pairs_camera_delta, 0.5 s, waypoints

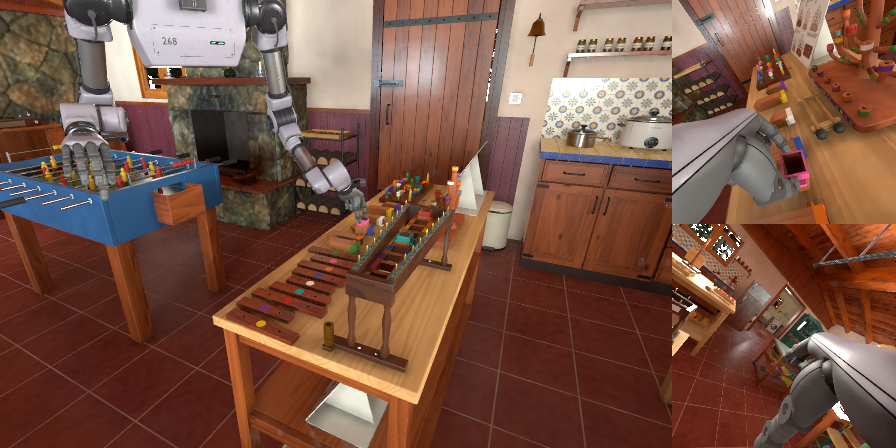R -473 -74 728, 25 97 -7, 54 -20 -82, 96, tips 15 -12 123, 26 105 124, 5 106 125, -16 106 122, -40 102 103. L 94 -24 1336, 23 94 27, -32 33 -89, 18, tips 15 -23 124, 22 -68 126, 5 -43 71, -11 -40 63, -27 -37 57. Base. Camera 574, -1 -92 -38

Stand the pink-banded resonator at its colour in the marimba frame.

R: position x=+0 y=+0 z=+0 thumb thumb_x=+0 thumb_y=+0 thumb_z=+0 ring ring_x=+0 ring_y=+0 ring_z=+0 | L: position x=+0 y=-8 z=-6 rotation rx=+0.0 ry=+0.7 rz=+0.3 grip=-16 thumb thumb_x=+1 thumb_y=-4 thumb_z=+0 index index_x=+0 index_y=+4 index_z=-1 middle middle_x=+0 middle_y=+0 middle_z=-1 ring ring_x=+0 ring_y=-1 ring_z=-1 little little_x=+0 little_y=-1 little_z=-1 | base forward=+0 left=+0 turn_left=+0.0
